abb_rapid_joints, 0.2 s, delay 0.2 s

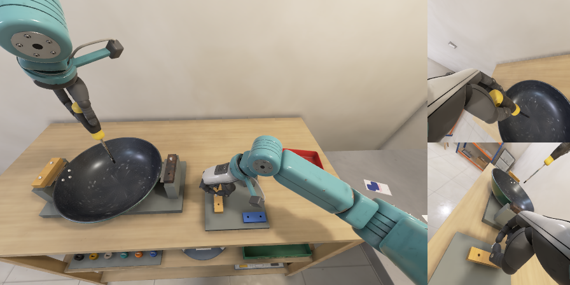R joints 44 27 -54 115 53 -74 -6, 401 -24 93, 0 0 -100, 33 94 0, 0, tips 18 35 106, 20 53 108, 6 44 67. L joints 143 41 -125 115 86 -91 114, 479 270 334, 0 0 -100, -63 -77 0, 23, tips 16 -26 124, 25 -64 126, 6 -63 126. Torso joints 319. Base. Head -3 46. Camera 145 -4 576, 70 -4 -72, -5 -100 0
T_ROB_R: MoveAbsJ [44.4,27.5,-54.0,114.6,53.1,-73.6,-6.3], vmax, fine, tool0;
T_ROB_R: g_MoveTo 0.0;
T_ROB_R: Set_thumb [17.5,34.7,106.4];
T_ROB_R: Set_index [19.5,53.4,108.1];
T_ROB_R: Set_middle [6.4,43.6,67.3];
T_ROB_L: MoveAbsJ [143.0,41.2,-125.1,115.3,85.8,-90.9,114.3], vmax, fine, tool0;
T_ROB_L: g_MoveTo 22.7;
T_ROB_L: Set_thumb [15.8,-26.0,124.5];
T_ROB_L: Set_index [24.6,-64.3,126.0];
T_ROB_L: Set_middle [5.8,-63.0,125.6];
Set_torso [318.5];
Set_base [0.0,0.0,0.0];
Set_head [-2.9,45.7];

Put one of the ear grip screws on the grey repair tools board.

T_ROB_R: MoveAbsJ [40.2,29.2,-55.3,112.0,51.3,-68.3,-9.9], vmax, fine, tool0;
T_ROB_R: g_MoveTo 0.5;
T_ROB_R: Set_thumb [17.7,37.7,105.1];
T_ROB_R: Set_index [19.9,50.7,106.7];
T_ROB_R: Set_middle [6.4,43.6,67.1];
T_ROB_L: g_MoveTo 7.7;
T_ROB_L: Set_thumb [17.8,-44.1,119.4];
T_ROB_L: Set_index [22.8,-53.7,122.8];
T_ROB_L: Set_middle [6.2,-55.8,122.5];
Set_base [0.0,0.1,0.0];
